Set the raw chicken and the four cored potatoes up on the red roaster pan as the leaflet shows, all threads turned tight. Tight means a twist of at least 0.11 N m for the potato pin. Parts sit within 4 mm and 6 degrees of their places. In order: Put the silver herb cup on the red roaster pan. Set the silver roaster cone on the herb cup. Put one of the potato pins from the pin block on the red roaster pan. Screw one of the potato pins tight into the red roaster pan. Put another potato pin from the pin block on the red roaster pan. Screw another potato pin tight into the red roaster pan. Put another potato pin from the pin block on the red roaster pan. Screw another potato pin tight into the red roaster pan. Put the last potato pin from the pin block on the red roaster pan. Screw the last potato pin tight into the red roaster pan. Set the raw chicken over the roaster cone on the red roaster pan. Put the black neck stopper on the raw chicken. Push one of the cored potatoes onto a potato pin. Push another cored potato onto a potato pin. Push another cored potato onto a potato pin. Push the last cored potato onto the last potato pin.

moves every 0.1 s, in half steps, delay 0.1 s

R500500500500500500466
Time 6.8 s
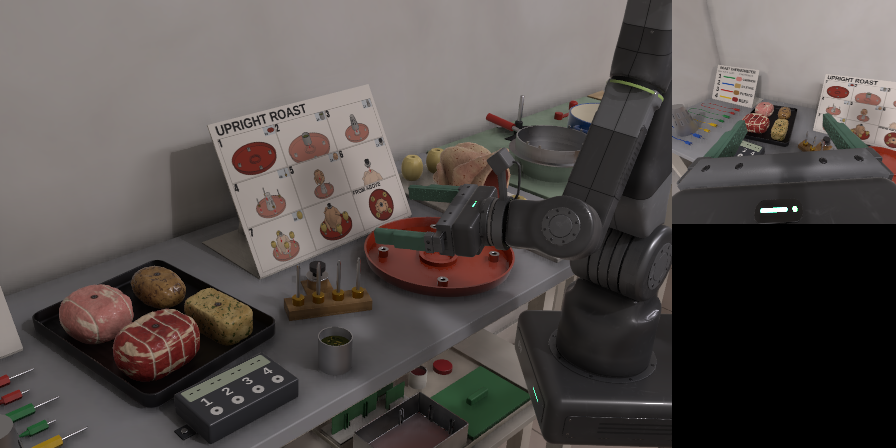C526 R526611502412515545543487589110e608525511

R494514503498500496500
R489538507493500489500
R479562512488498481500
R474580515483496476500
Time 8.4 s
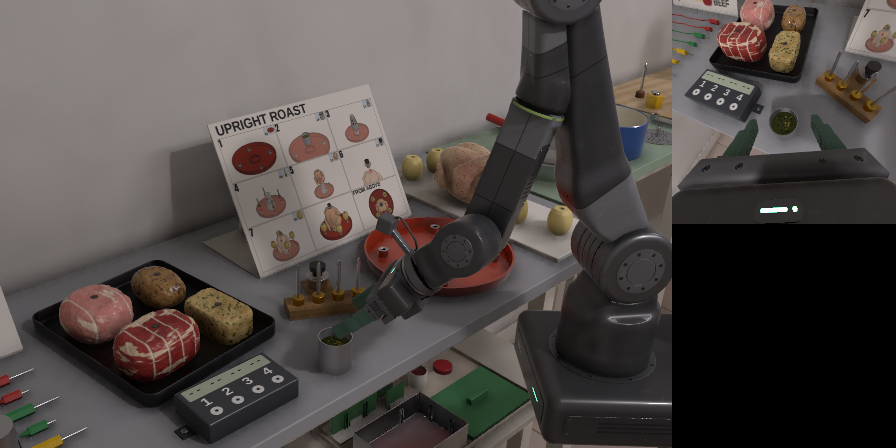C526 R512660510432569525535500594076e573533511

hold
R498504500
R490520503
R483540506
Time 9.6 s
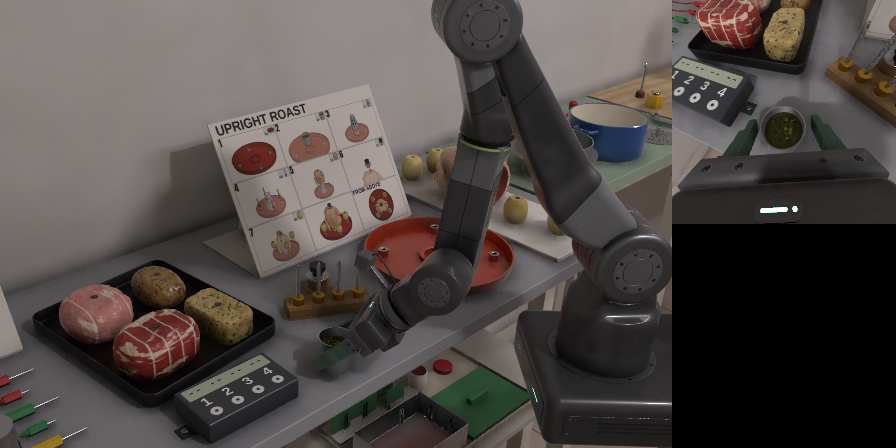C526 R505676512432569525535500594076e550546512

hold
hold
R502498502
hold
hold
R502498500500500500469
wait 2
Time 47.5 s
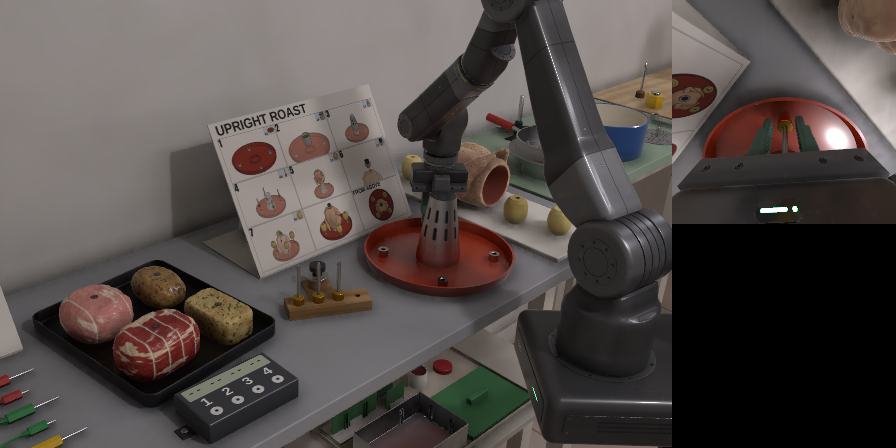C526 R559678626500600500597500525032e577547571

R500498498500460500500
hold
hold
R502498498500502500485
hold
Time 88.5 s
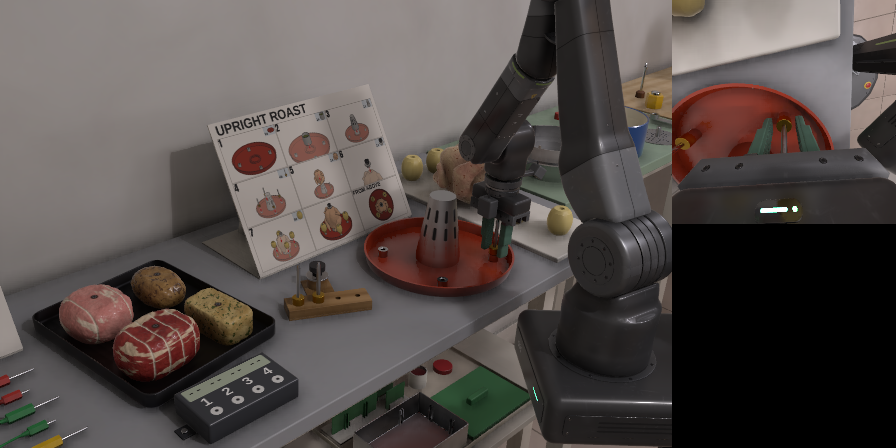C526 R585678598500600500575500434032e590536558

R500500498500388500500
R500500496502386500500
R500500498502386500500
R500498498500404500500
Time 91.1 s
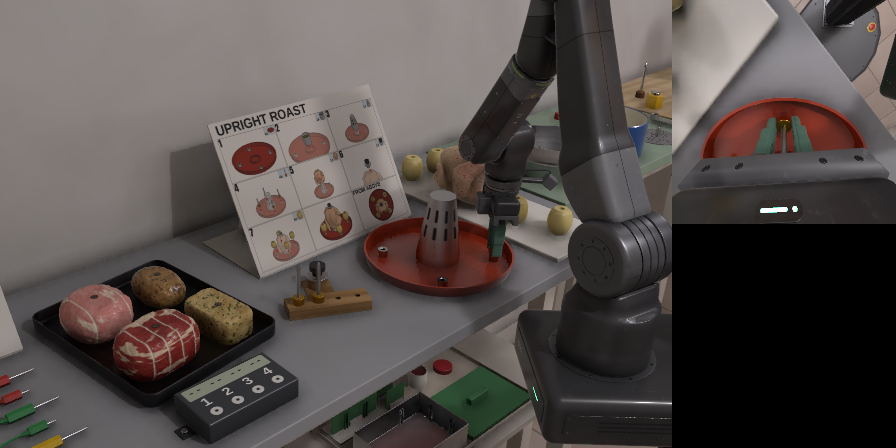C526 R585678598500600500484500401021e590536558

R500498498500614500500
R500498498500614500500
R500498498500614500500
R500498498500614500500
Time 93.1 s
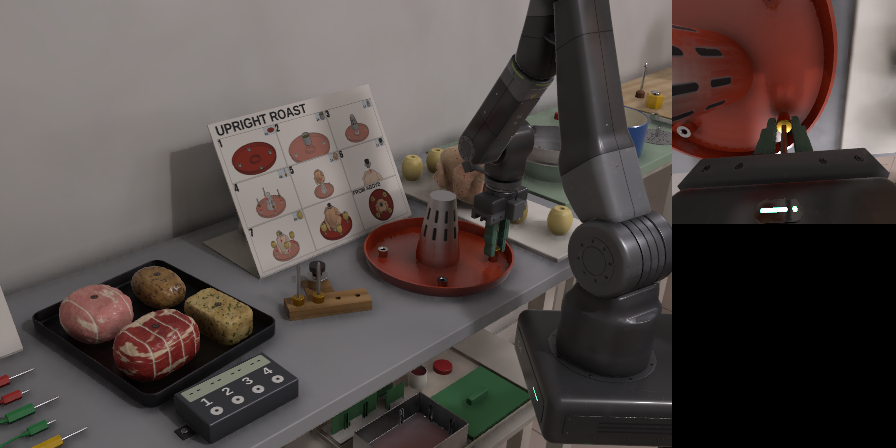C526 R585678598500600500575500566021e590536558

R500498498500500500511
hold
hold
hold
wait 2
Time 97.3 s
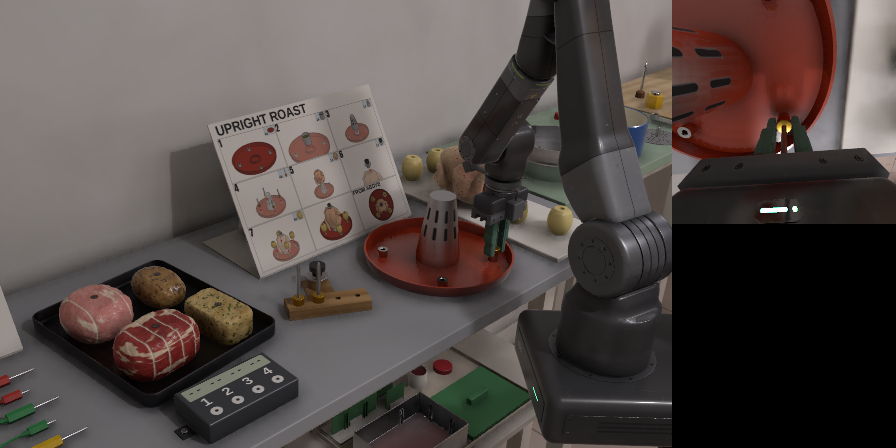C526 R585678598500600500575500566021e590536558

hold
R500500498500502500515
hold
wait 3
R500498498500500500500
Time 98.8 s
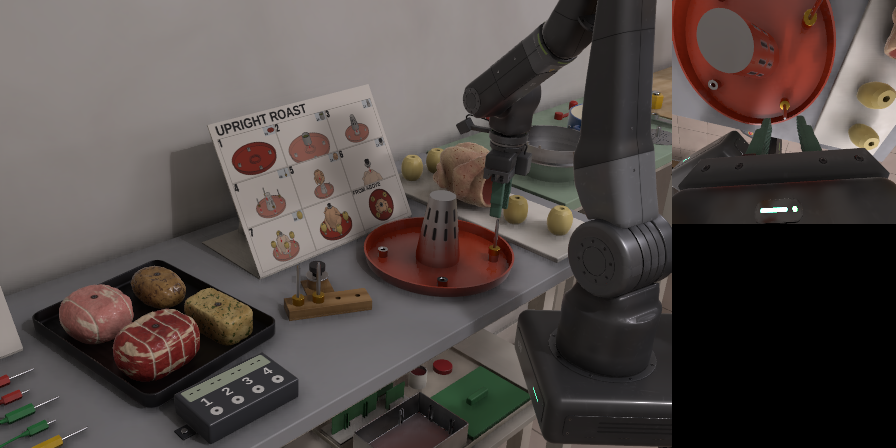C526 R584650597500600500530500595036e604526534

R433446463500414500500
R410480450500414498500
R401502445500414498500
R401512443498414500500
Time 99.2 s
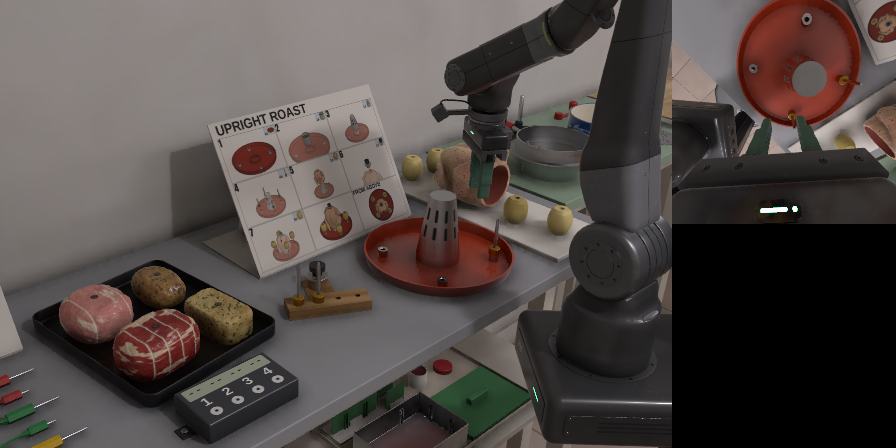C526 R567643588501600501468499595036e604526527

R401514443498414502500
R401514443498414502500
R399514441498416500500
R399514443500416500500
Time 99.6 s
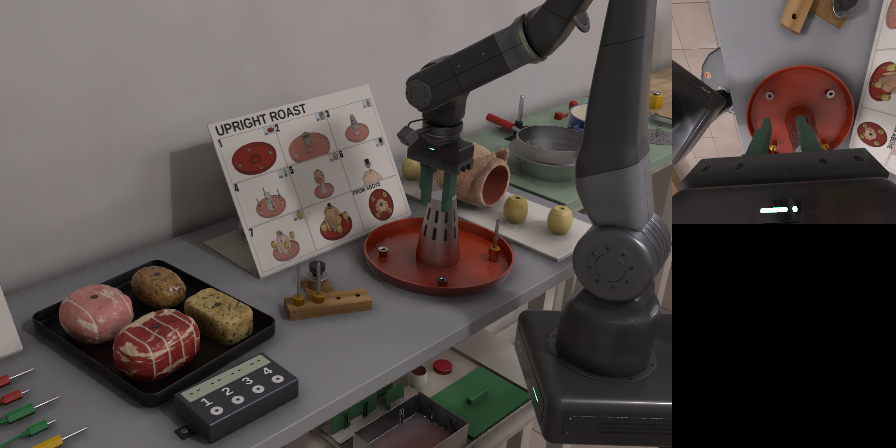C526 R546646576501600500418500557036e596527528

R399516443500414502500
R399514443498414502500
R399514443498414500500
R401514443498414500500
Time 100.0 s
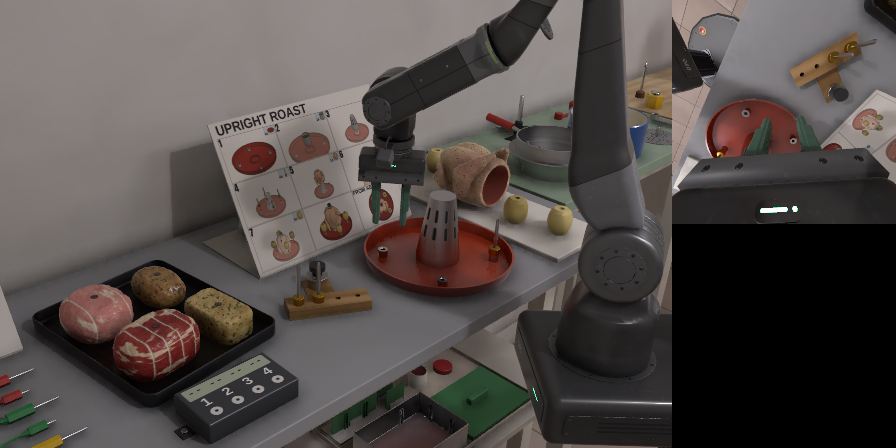C526 R525648565501600500400501497036e584529527

R401514443498414502500
R405514444498416502500
R412514448500416500500
R435522461500424500500
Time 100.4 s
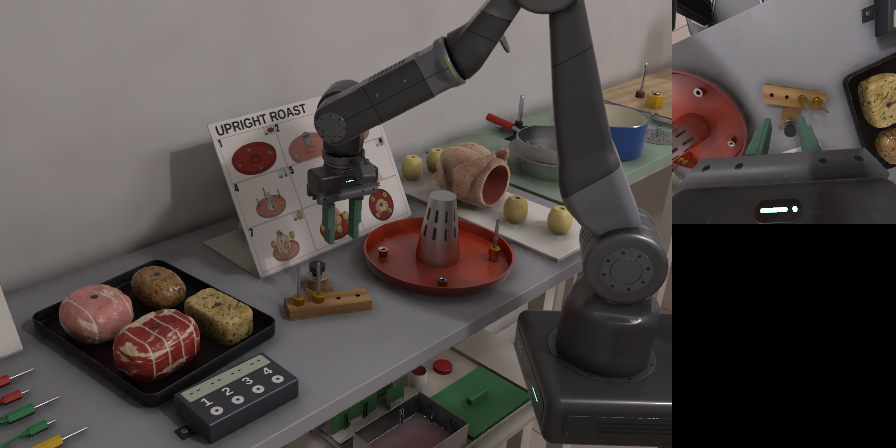C526 R505651553501600500421501438036e570534525

R463530478498438502500
R487522491498464502500
R498508498500486502500
hold
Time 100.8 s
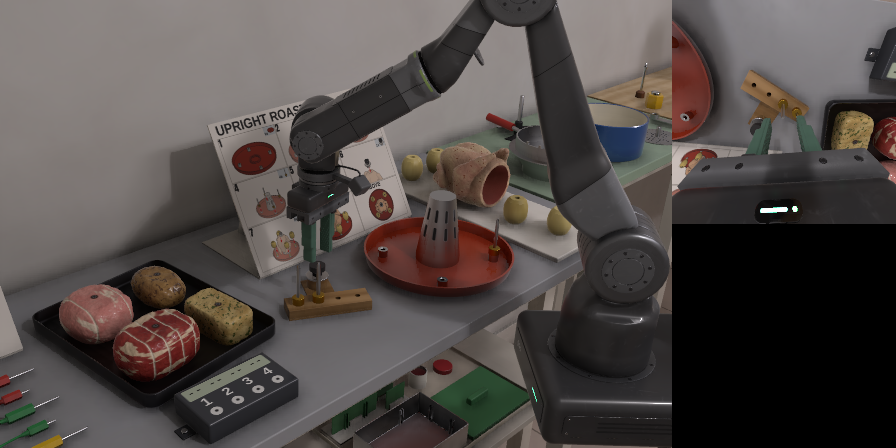C526 R499656550500600500443500418036e565537524

hold
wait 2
R504500500
R504500502
hold
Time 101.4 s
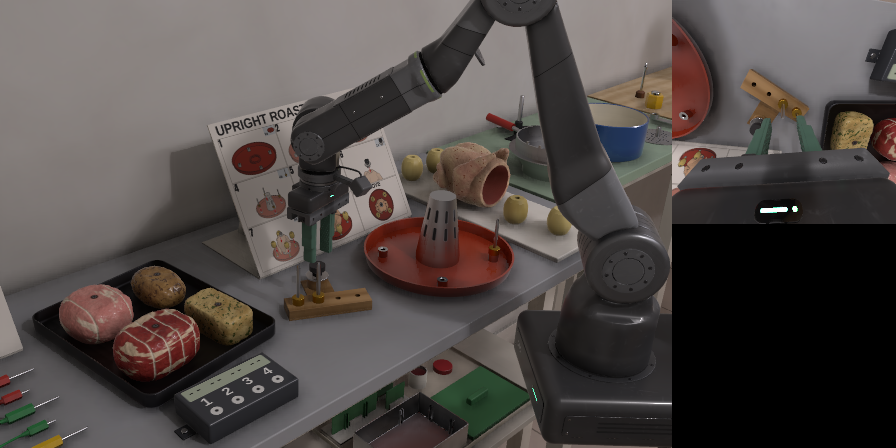C526 R500656551500600500443500418036e565537524

hold
hold
R504508500500490500500
R504516500500478500500
R502524500500470500500
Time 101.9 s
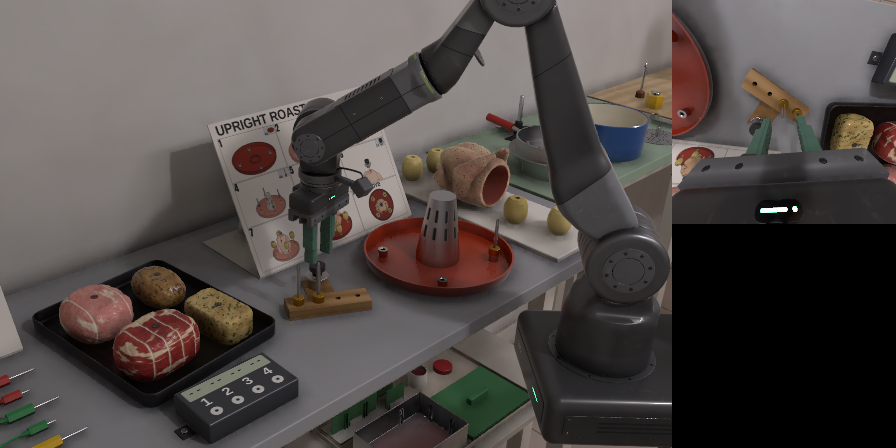C526 R500658551500600500450500414036e564537525

R502528500500464500500
R502532500500462500500
R502532500500462500500
R502532500500462500500
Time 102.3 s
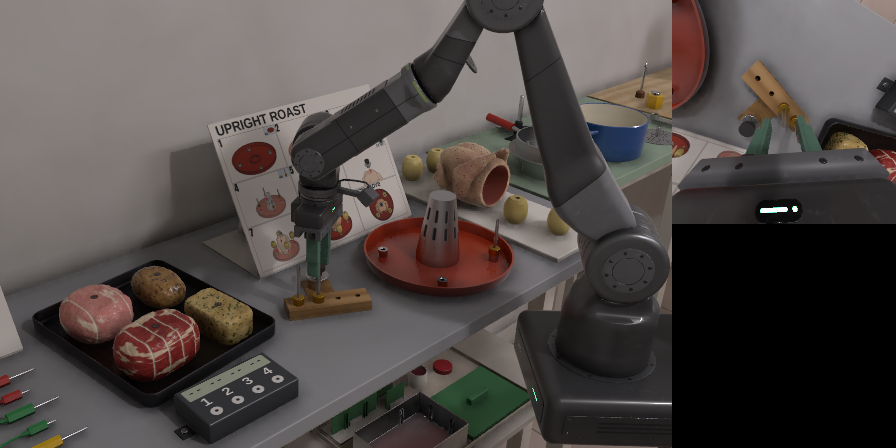C526 R500664551500600500475500403036e560540525

R504530500500462500500
R502530500500460500500
R502530500500460500500
R502530500500462500500
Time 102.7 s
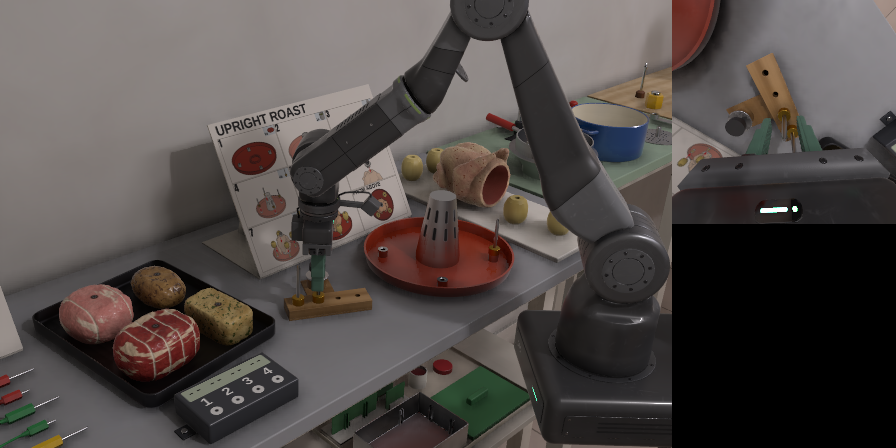C526 R500671551500600500504500400036e555543526

R504528498500466500500
R502524498500470502500
R502518500500476502500
R502510500
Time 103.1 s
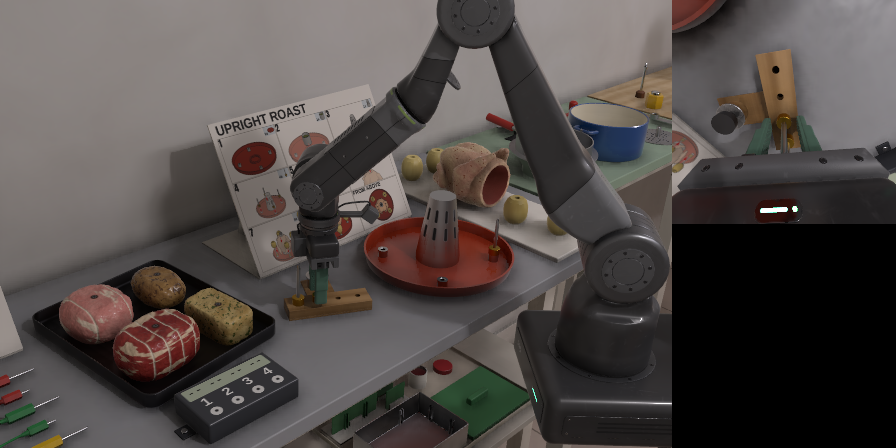C526 R500677551500600500527500404036e552545527

hold
R502498500500500500500
R502498500
R502498500500500500478
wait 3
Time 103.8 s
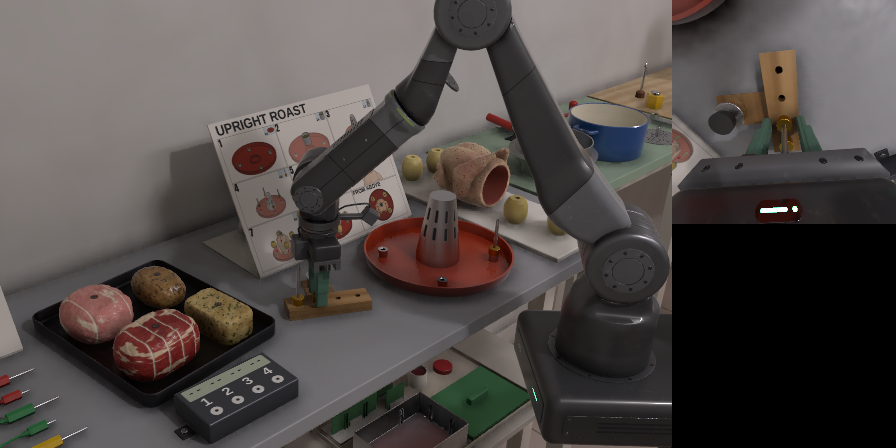C526 R500677551500600500528500404036e551545527

hold
hold
R502494500
R502478500
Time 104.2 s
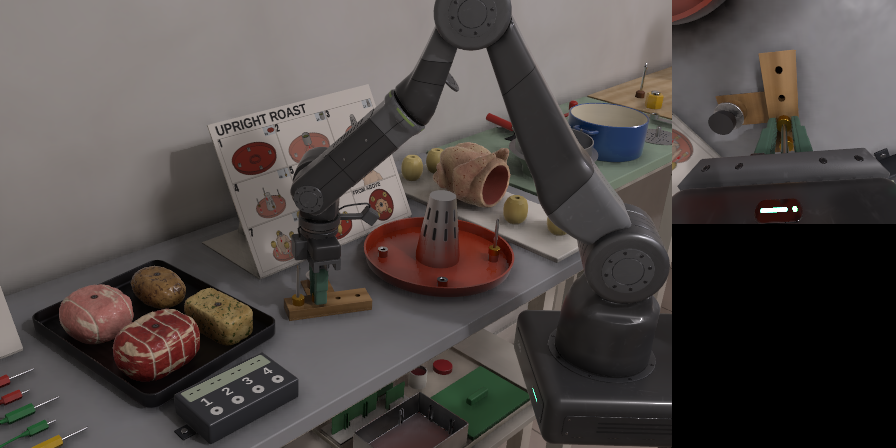C526 R500677551500600500528500404021e551545527

R506458501500498500504
R529452509500484500500
R557458520500468500500
R578476529500442500500
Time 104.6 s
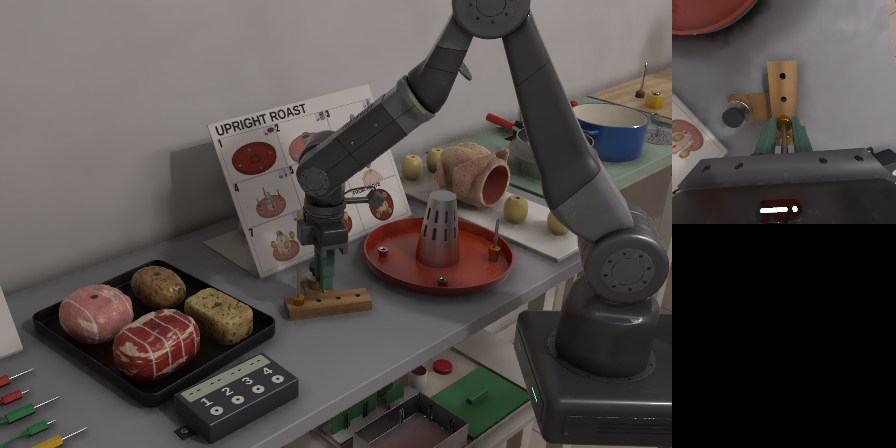C526 R506669553500600500539500408021e560540527

R588494532500420500500
R592502534500410500500
R594502534502408500500
R594502534502408500500
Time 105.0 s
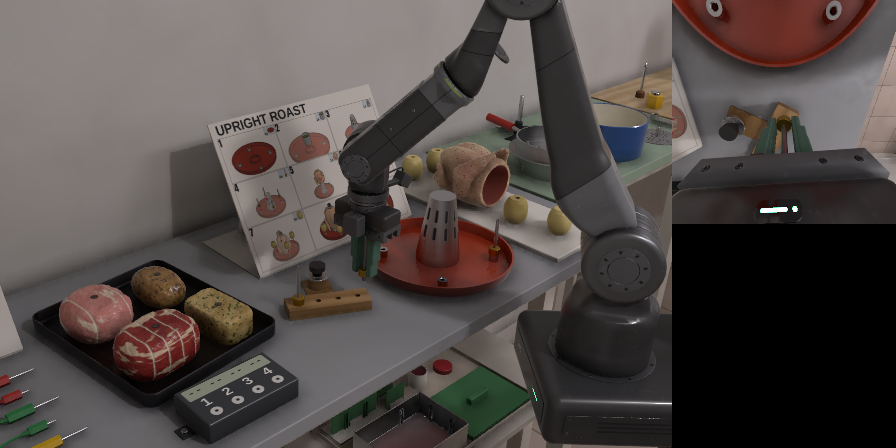C526 R525668560500600500586500449021e571535530

R594502534502408500500
R592502534500408500500
R592502534500408498500
R586502530502408498500
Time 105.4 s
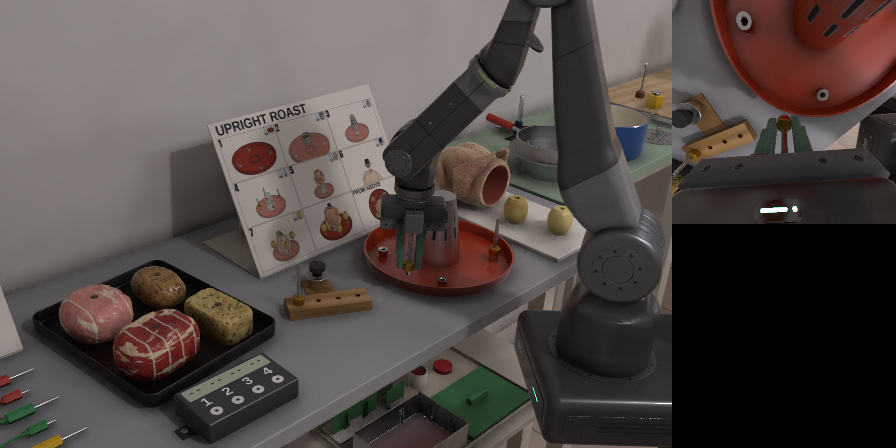C526 R545669568500600499599500514021e580532534

R575504526502410500500
R552512518500416500500
R529520511500430500500
R510514503500458500500
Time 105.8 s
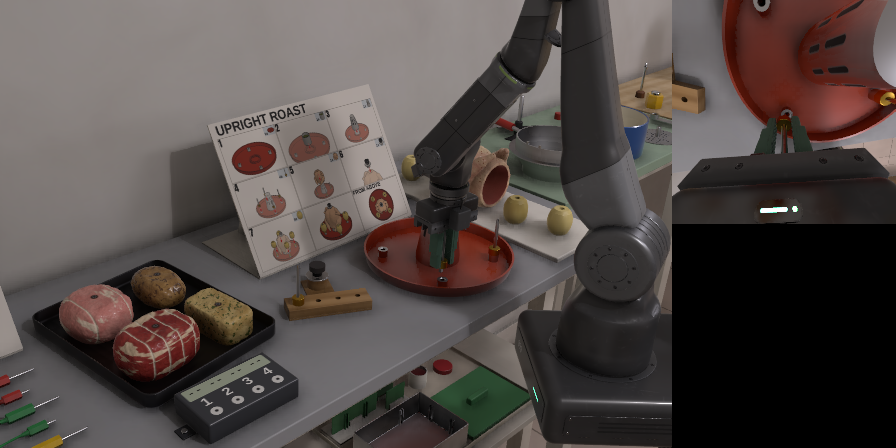C526 R556672572500600500573500568021e582531537

R502504500502484500500
hold
hold
hold
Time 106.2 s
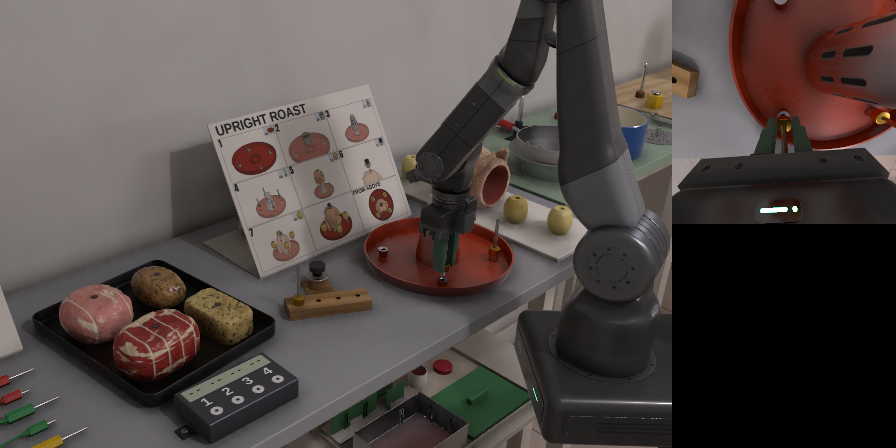C526 R557673572500600500568500573021e582532537

hold
hold
R500500498
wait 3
R502500498
R502506498
R502510496
R500510496
R500510498
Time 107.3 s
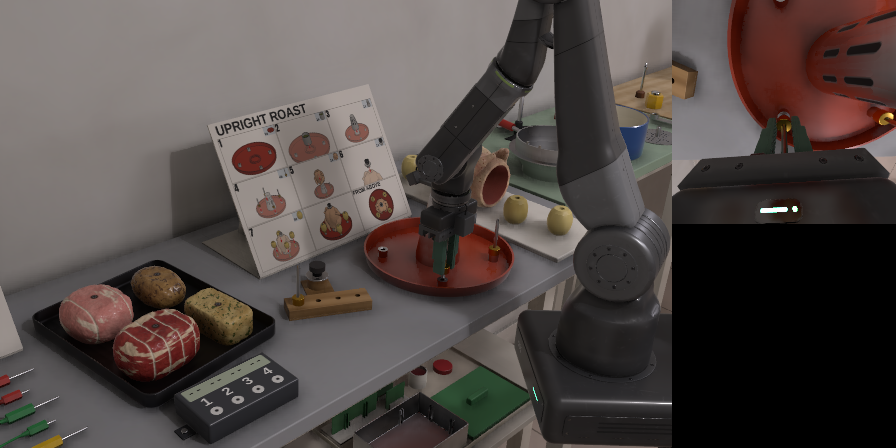C526 R557674572500600500568500573021e580532538

R502510498
R502510498
R500508498
hold
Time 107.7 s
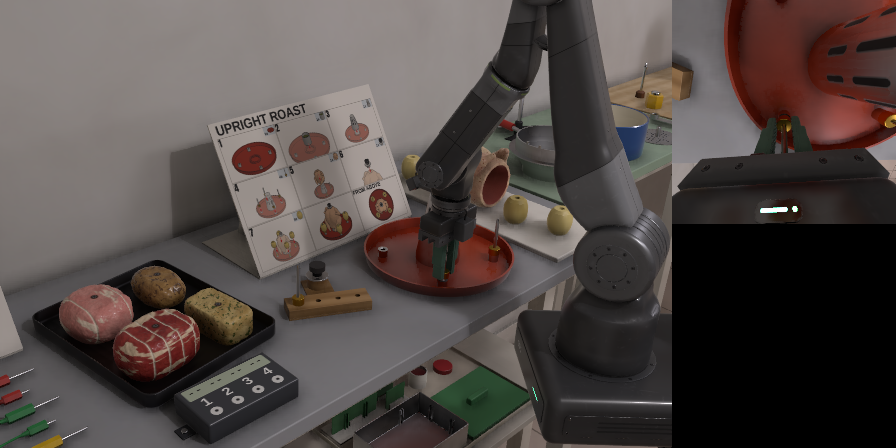C526 R557676572500600500568500573021e578533539

R500502498
hold
hold
R500502498498546500500
R500502498498594500500
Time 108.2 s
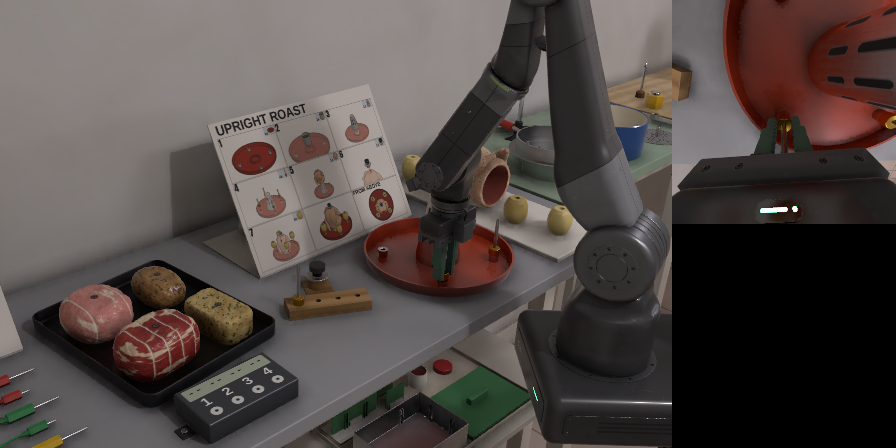C526 R557676572500600500577500564021e578534540

R500502498500614500500
R500502498500614500500
R500502498500614500500
R498502498500614500500
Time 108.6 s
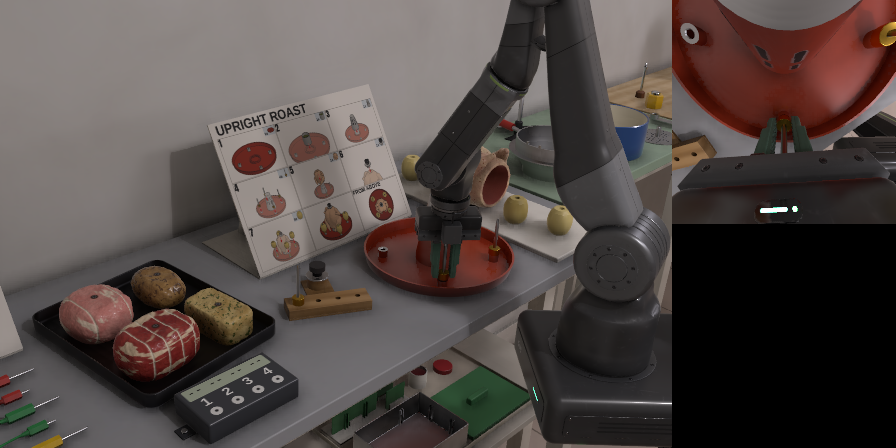C526 R557676572500600500599500486021e578534540

R498502498500614500500
R498502498500616500500
R498502498500616500500
R498502498500614500500
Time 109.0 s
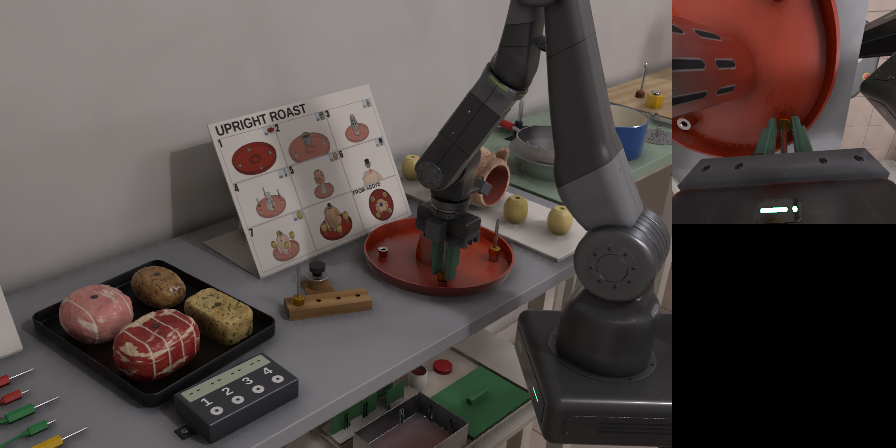C526 R557677572500600500555500417021e577534540

R498504498500614500500
R498504500500614500500
R498504500500614500500
R498504500500616500500
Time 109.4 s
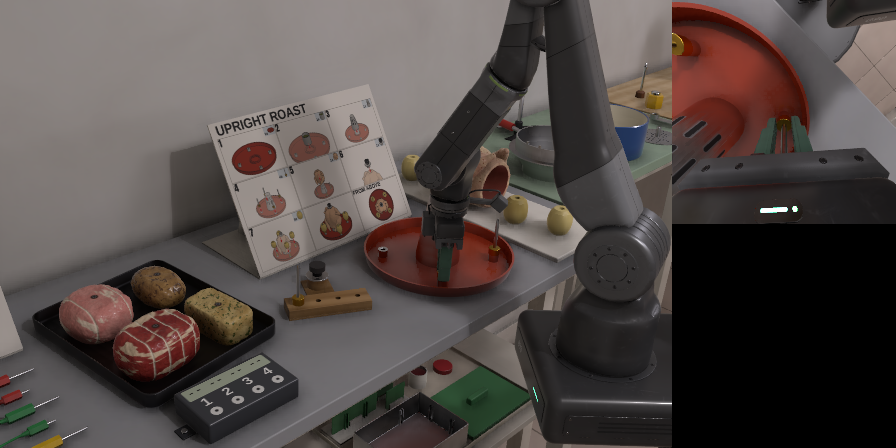C526 R557677572500600500475500403021e577534540

R498504500500616500500
R498504500500614500500
R498504500502614500500
R500504500502614500500
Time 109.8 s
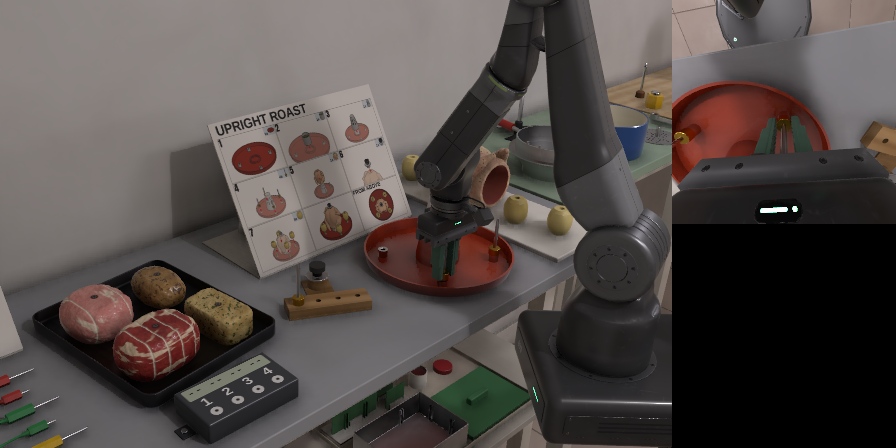C526 R557677572501600500411500454021e577534540

R500504500500614502500
R500504500500616502500
R500504500500616500500
R500504500500614500500
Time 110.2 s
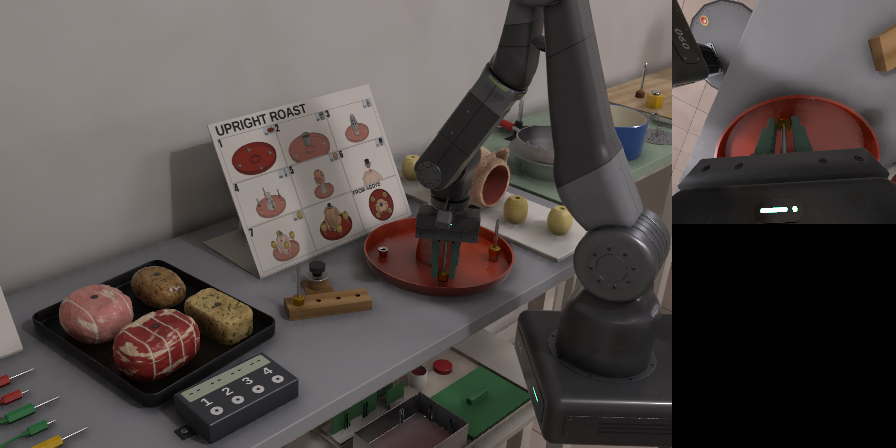C526 R557677572500600499407500536021e577534540

R500504500502614500500
R500504500502616500500
R500504500500616500500
R500504500500614500500
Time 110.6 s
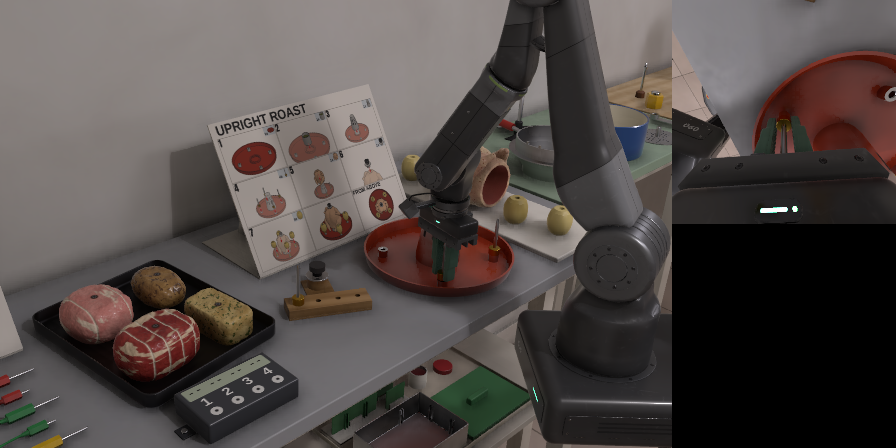C526 R557677572500600500464500593021e577534540

R500504498500614500500
R500504498500608500500
R500504498500568500500
R500504498500526500500
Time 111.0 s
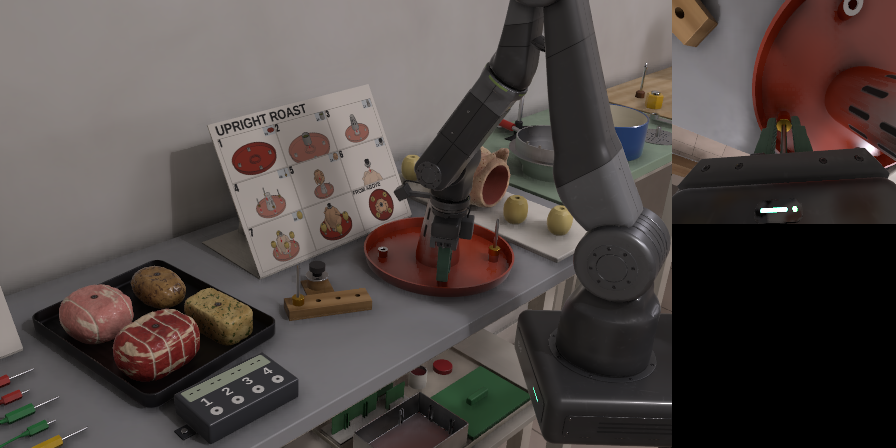C526 R557677572500600500533500594021e577534540

hold
hold
R500500498
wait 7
R500498498500500500511
R500500498
hold
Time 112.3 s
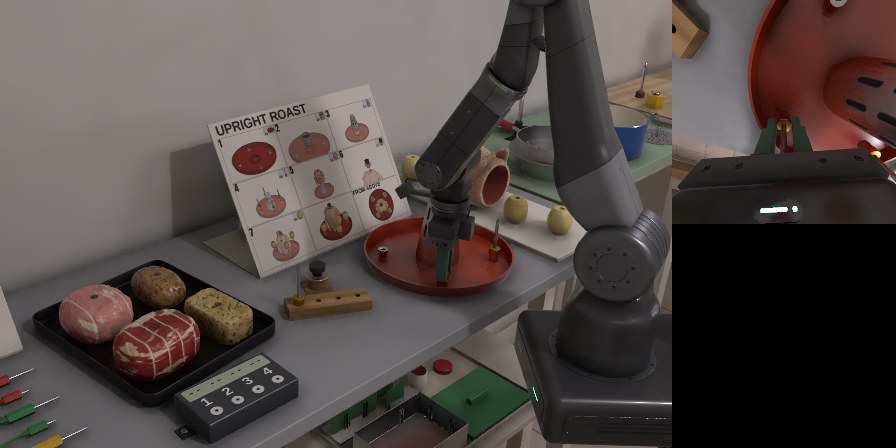C526 R557677572500600500535500594021e577534540

hold
hold
R502500500500470500500
R502502500500426500500
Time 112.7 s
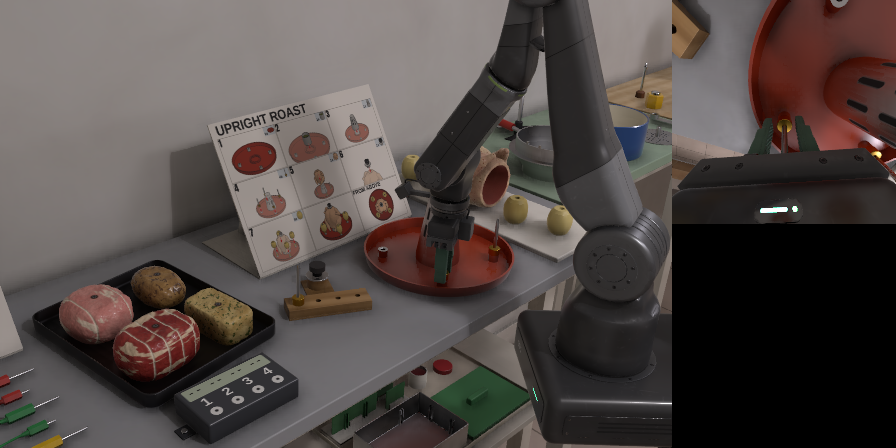C526 R557677572500600500533500594032e577534540

R502502500500396500500
R500502498500388500500
R500500498500386502500
R500500498500386502500
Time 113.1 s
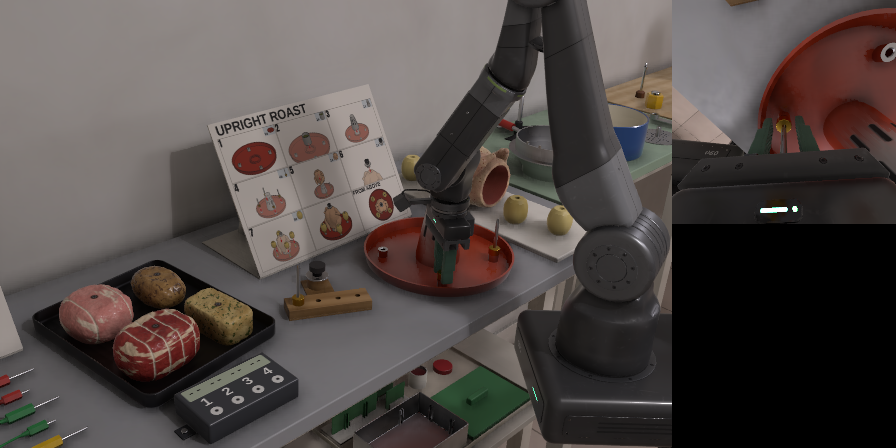C526 R557677572500600500459500591032e577534540

R502498500500386500500
R502498500500386500500
R500500500500386500500
R500500498500388500500
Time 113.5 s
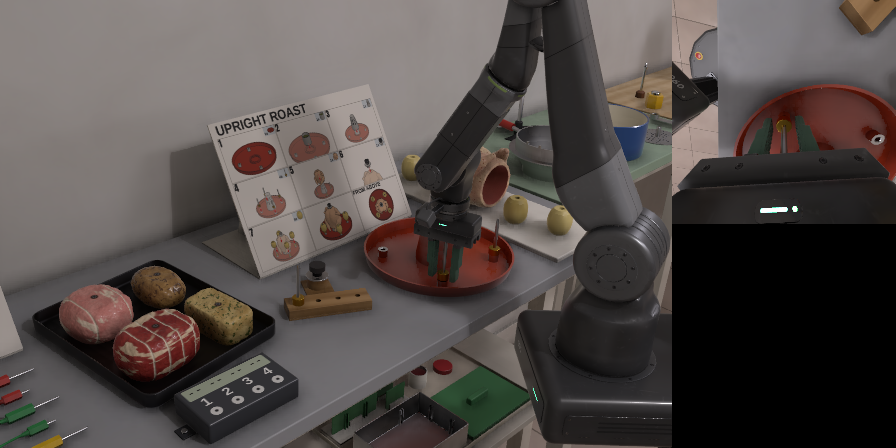C526 R557677572500600500405500530032e577534540

R500500498500388500500
R502498498500386500500
R502498500500386500500
R500500500500386500500
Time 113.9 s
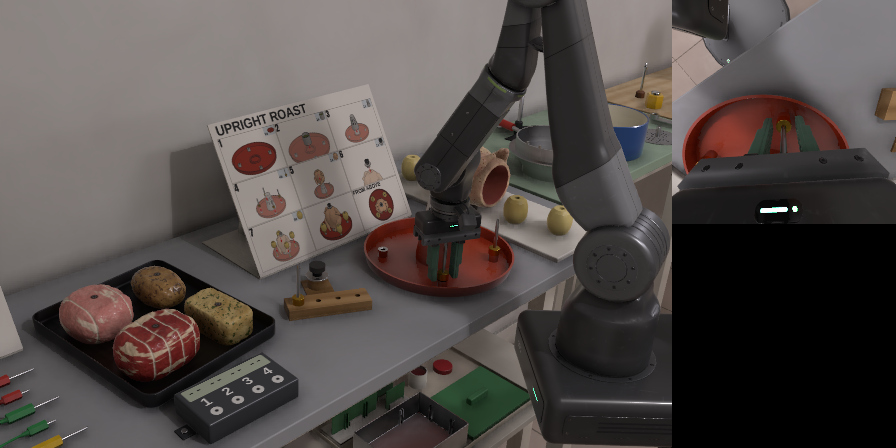C526 R557677572500600500414500449032e577534540

R500500498500386500500
R500500498500386500500
R502498498500386500500
R502498500500388500500
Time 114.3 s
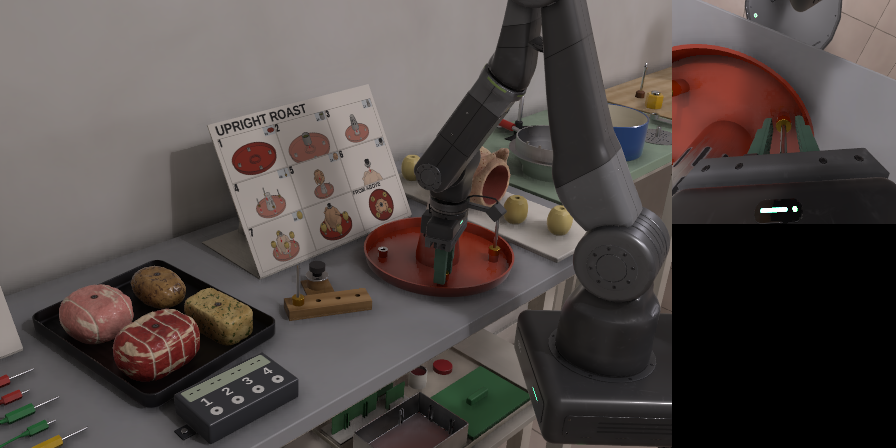C526 R556677572500600500481500402032e577534540

R500500500500388500500
R500500500500386500500
R500500498500386500500
R502498498500386500500
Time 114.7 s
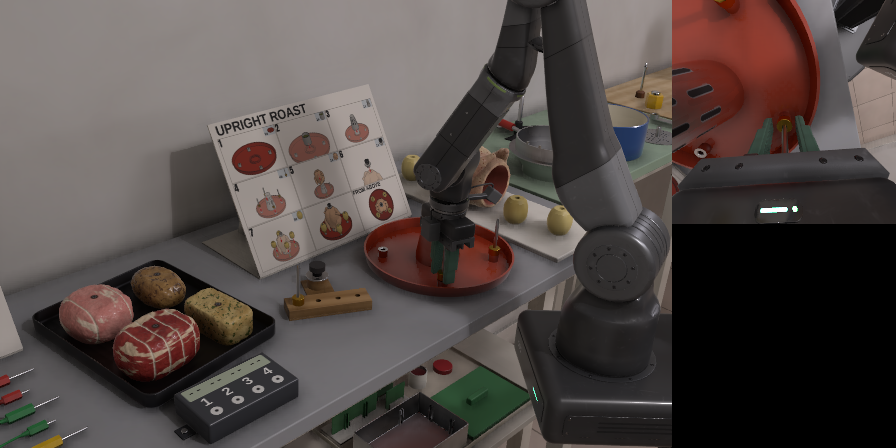C526 R556677572500600500561500420032e577534540

R502498498500386500500
R502500500500386502500
R500500500500386502500
R500500498500388500500
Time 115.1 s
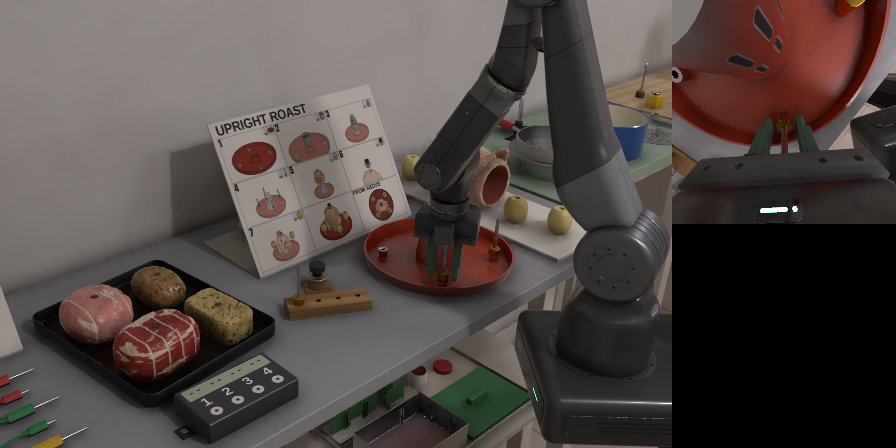C526 R557677572500600500600500493032e577534540

R500498498500388500500
R500498498500386500500
R502500500500416500500
R502500500500460500500
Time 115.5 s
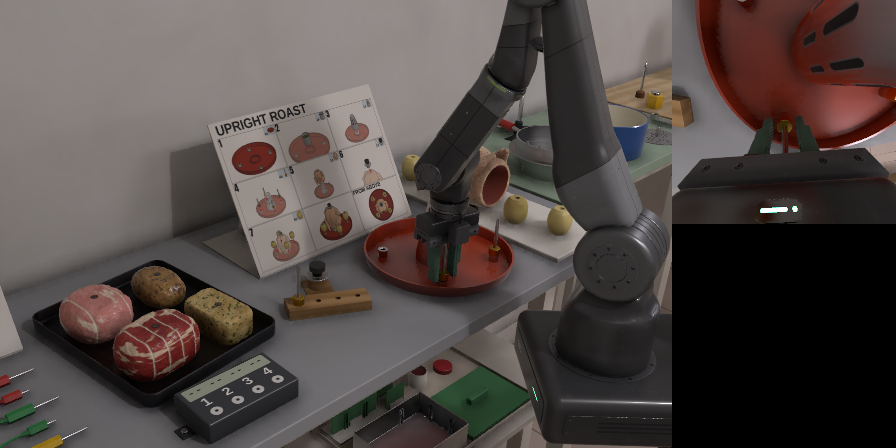C526 R556677572500600500574500568032e577534540

hold
hold
R500500498500502500485
hold
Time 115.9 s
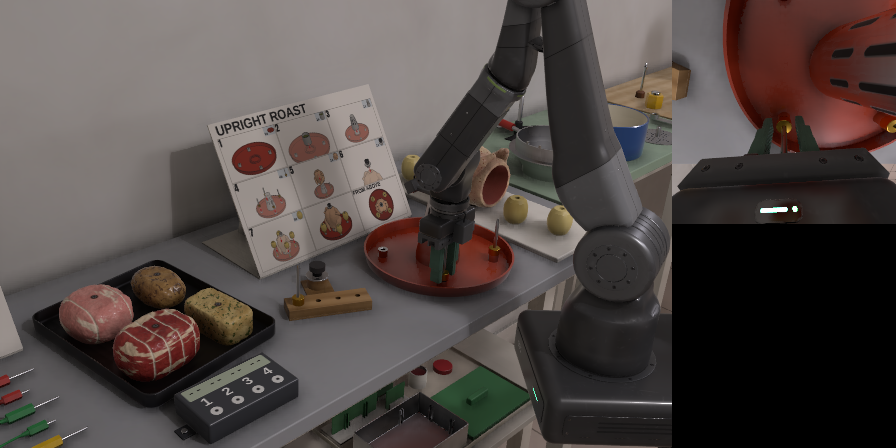C526 R556677572500600500567500574032e577534540

hold
hold
hold
R502498498500530500500
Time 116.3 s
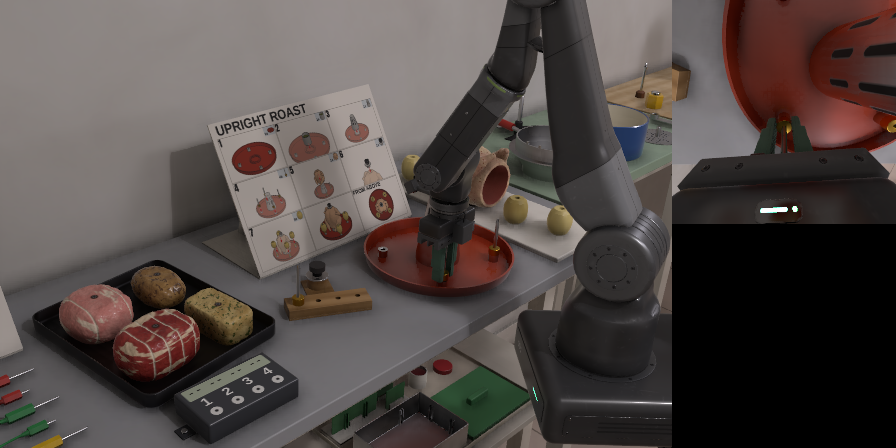C526 R556677572500600500567500574021e576534540

R502498498500574500500
R502498498500604500500
R502498498502612500500
R500498498502614500500
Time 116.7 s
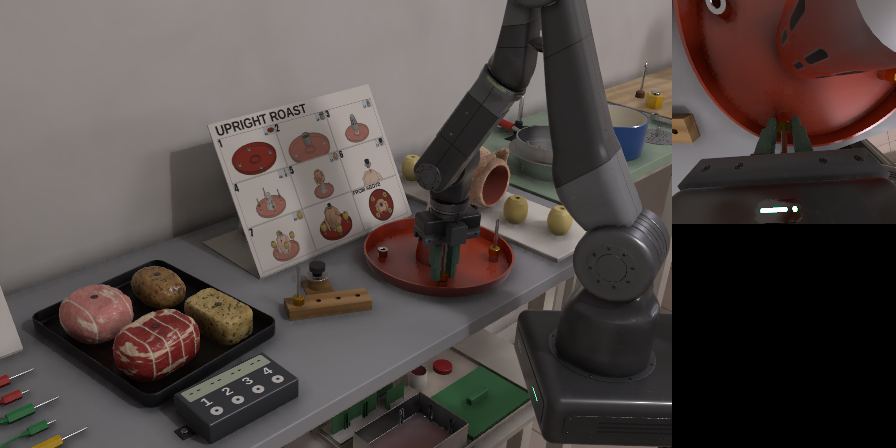C526 R557677572500600500599500516021e577534540

R500498498500614500500
R500498498500614500500
R500498498500614500500
R500498498500614500500
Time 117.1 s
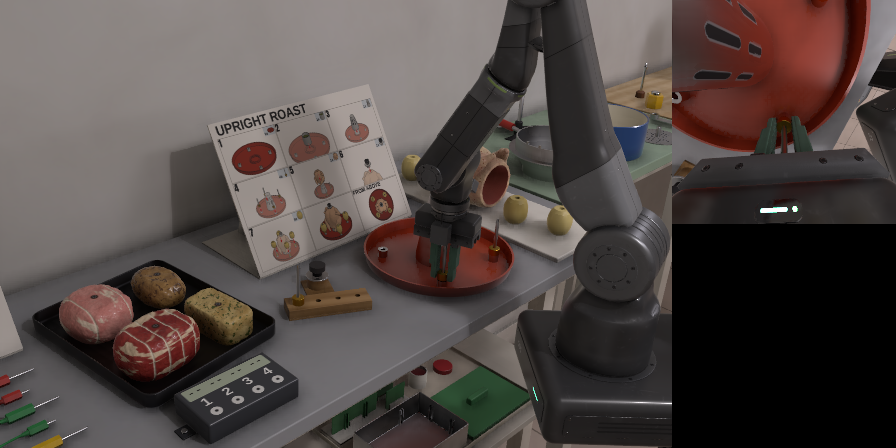C526 R557677572500600500578500437021e577534540

R500498498500614500500
R498498498500614500500
R498498498500614500500
R498498498500614500500
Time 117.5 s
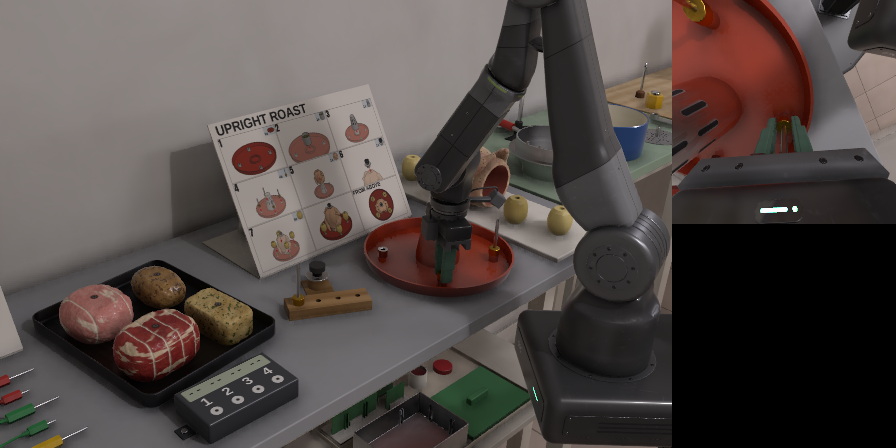C526 R557678572501600500504500400021e576534540

R498498500500614502500
R498498500500614502500
R498498500502614500500
R498498500502614500500
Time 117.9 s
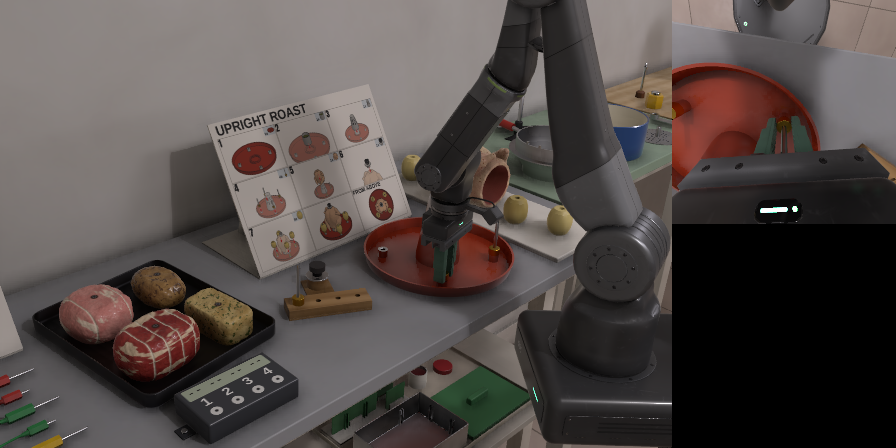C526 R557678572501600500428500431021e576534540

R498498500500614500500
R498498500500614502500
R500498500502614502500
R500498500502614500500
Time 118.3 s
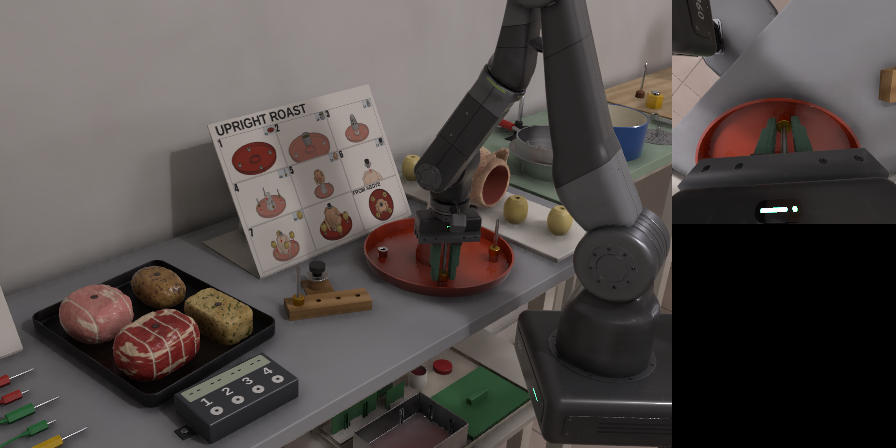C526 R557678571500600500400500508021e576534540

R500498500500614500500
R500498500500614500500
R500498500500614500500
R500498500502614500500
